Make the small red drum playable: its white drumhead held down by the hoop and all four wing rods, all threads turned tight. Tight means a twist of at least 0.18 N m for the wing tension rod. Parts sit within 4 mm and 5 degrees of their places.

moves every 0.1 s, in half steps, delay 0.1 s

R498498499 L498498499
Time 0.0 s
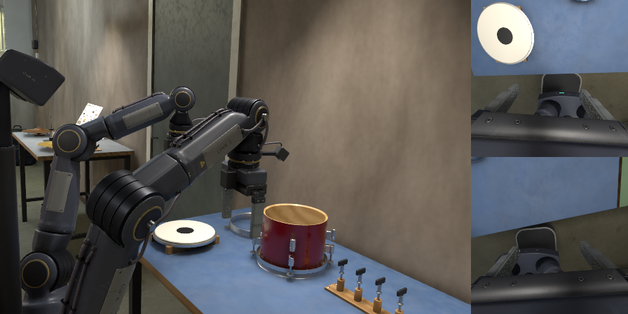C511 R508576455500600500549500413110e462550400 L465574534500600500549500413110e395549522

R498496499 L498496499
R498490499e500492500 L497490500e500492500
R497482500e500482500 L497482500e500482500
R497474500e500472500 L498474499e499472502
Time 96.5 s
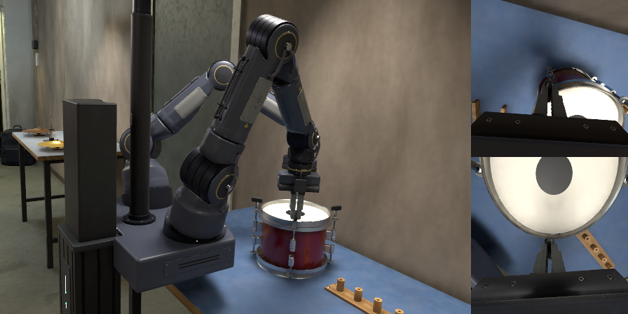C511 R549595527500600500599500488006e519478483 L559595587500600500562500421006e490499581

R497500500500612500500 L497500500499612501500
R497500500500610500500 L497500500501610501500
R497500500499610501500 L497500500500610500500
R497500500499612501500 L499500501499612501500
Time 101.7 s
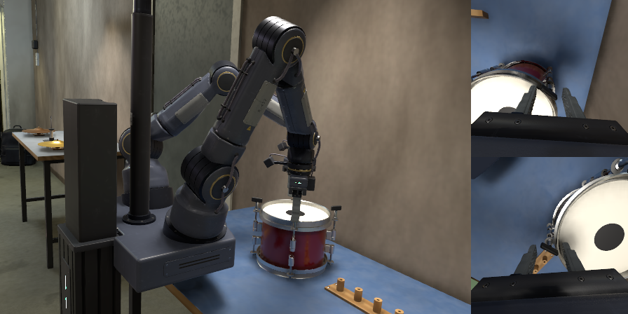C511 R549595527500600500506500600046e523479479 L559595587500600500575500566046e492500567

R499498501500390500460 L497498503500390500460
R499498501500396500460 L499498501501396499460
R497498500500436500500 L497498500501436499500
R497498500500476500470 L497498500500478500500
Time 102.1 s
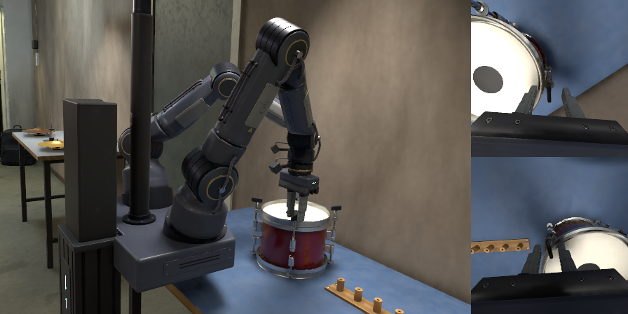C511 R549595527500600500433500574016e525481477 L559595587500600500506500600030e493503559

L497500500500496500470
hold
hold
hold
R497498500500546500500 L496500501500542500500
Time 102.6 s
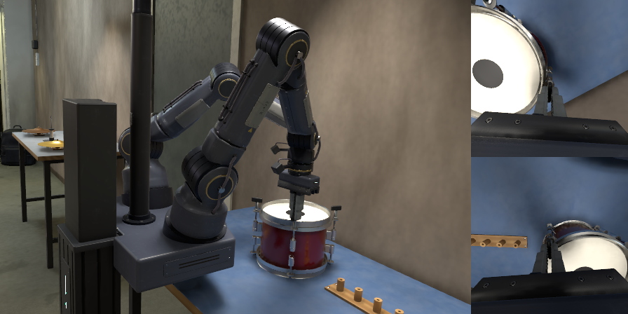C511 R549595527500600500431500573006e525481477 L559595587500600500504500600006e494503559

R497498500500590500500 L496500501500584500500
R497500500500606500500 L496500501499600501500
R497500500500608500500 L496500501499600501500
R497500500500610500500e490494515 L496500501499602501500
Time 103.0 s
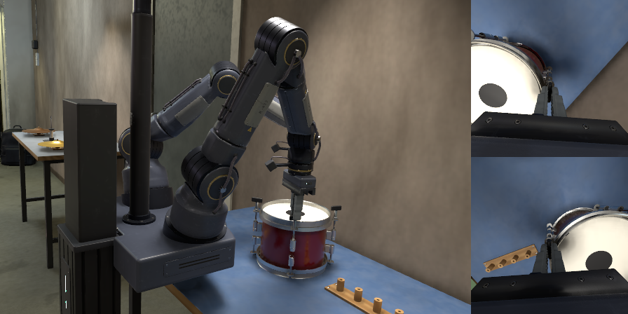C511 R549595527500600500477500597006e524480478 L559595587500600500551500586006e493501563

R497500500500606500500 L497500503500600500500
R497500500499606499500 L497500503500600500500
R497500500499606499500 L497500503499600501500
R497500500500608500500 L497500503499600501500
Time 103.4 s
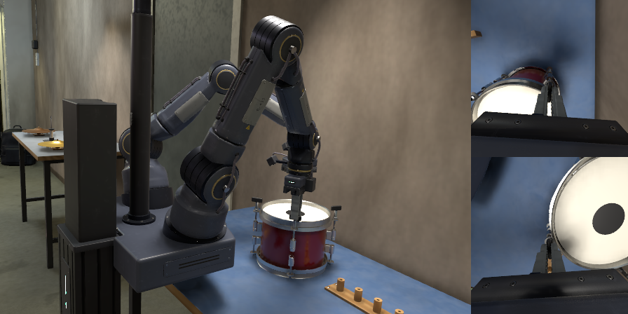C511 R549595527500600500555500584006e522479481 L559595587500600500596500528006e491499570

R497500500500606500500 L497500503500598500500
R497500500499608499500 L497500503500600500500
R497500500500608500500 L497500503499602501500
R497500500499608501500 L497500503499600501500
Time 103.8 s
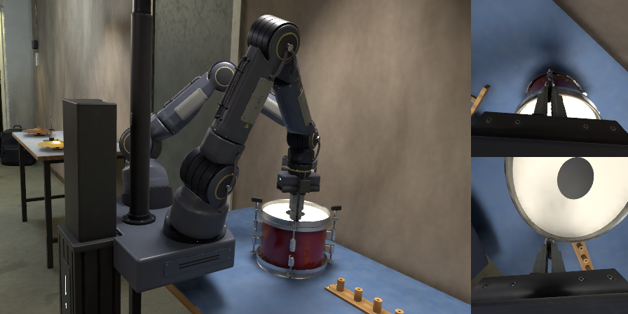C511 R549595527500600500598500518006e520478483 L559595587500600501589500454006e490499578

R497500500499608501500 L499500501499600501500
R497500500500608500500 L499500501499600501500
R497500500500608500500 L499500501499600501500e499506525
R497500500499608501500 L499500501499602501500
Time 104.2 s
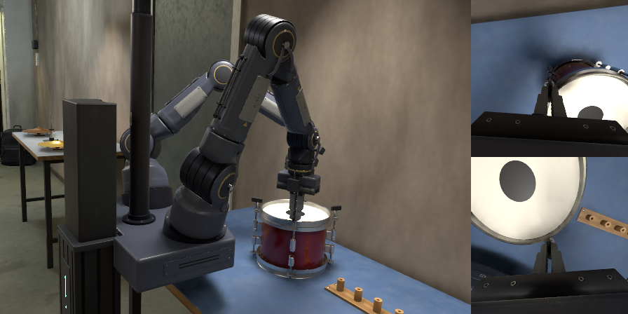C511 R549595527500600500581500442006e518477485 L559595587500600500534500406006e490499585

R499500501499608501500 L499500501500600500500
R497500500500608500500 L499500501500600500500
R497500500500606500500 L499500501500600500500
R497500500500610500500e484496526 L499500501500602500500
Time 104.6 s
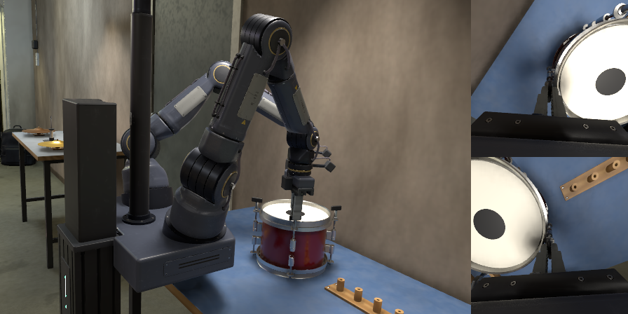C511 R549595527500600500515500401006e516476488 L559595587500600500461500408006e489501590

R497500500500608500500 L499500501500602500500
R497500500500606500500 L499500501500600500500
R497500500500608500500 L499500501500600500500
R497500500500608500500 L499500501500600500500
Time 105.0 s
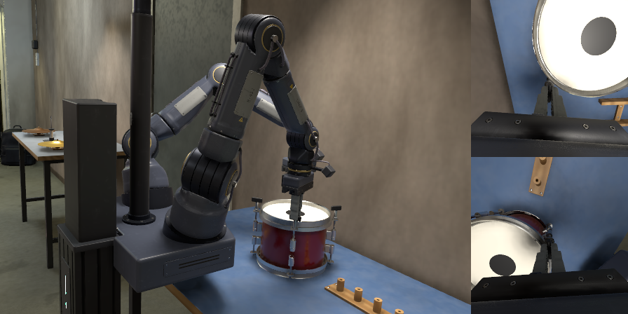C511 R549595527500600500431500428006e512475494 L559595587500600500405500469006e488503598

R497500500500608500500 L499500501500602500500
R497500500500606500500 L499500501500600500500
R497500500500606500500 L499500501500598500500
R497500500500598500500 L497500500499590501500
